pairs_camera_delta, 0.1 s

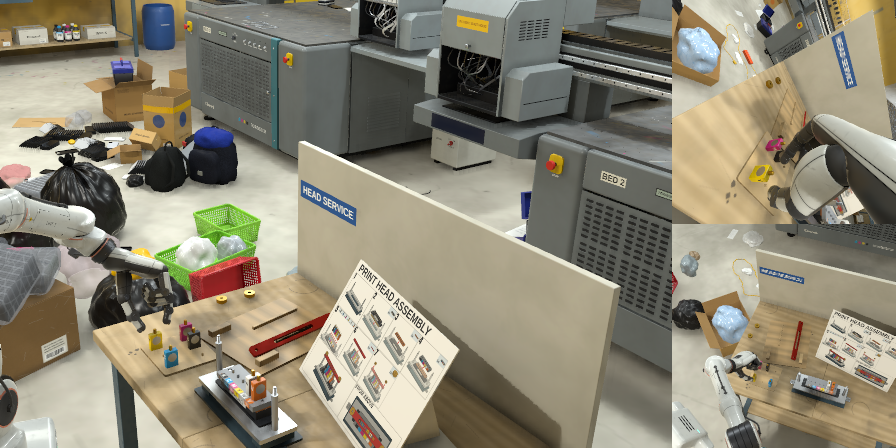R -437 230 1932, 24 97 0, 82 -20 54, 25, tips 21 34 177, 22 99 178, 8 61 105, -14 57 94, -30 56 84. Base. Camera 1055, 3 -92 -39

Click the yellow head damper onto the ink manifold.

position x=+1 y=+3 z=+1 rotation rx=+0.3 ry=-0.2 rz=+0.2 grip=-1 thumb thumb_x=+0 thumb_y=+0 thumb_z=+0 index index_x=+0 index_y=-1 index_z=+0 middle middle_x=+0 middle_y=+0 middle_z=+0 ring ring_x=+0 ring_y=+0 ring_z=+0 little little_x=+0 little_y=+0 little_z=+0 | base forward=+0 left=+0 turn_left=+0.0
